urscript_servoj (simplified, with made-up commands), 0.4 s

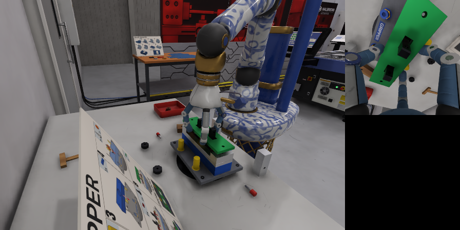R joints -34 28 -25 91 13 64 23, 526 127 116, -1 -1 -100, 96 -29 0, 70, tips 0 -46 147, 36 21 146, -35 21 146. Torso joints 488. Base. Camera 899 411 394, -60 -67 -44, -75 66 2
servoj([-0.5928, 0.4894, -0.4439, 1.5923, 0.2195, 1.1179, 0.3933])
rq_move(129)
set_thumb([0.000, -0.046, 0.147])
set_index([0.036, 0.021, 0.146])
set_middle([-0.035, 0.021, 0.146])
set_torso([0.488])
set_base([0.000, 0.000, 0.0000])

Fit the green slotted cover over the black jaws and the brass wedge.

servoj([-0.5917, 0.4930, -0.4425, 1.5956, 0.2216, 1.1114, 0.3920])
rq_move(156)
set_thumb([0.000, -0.037, 0.146])
set_index([0.033, 0.015, 0.145])
set_middle([-0.033, 0.015, 0.145])
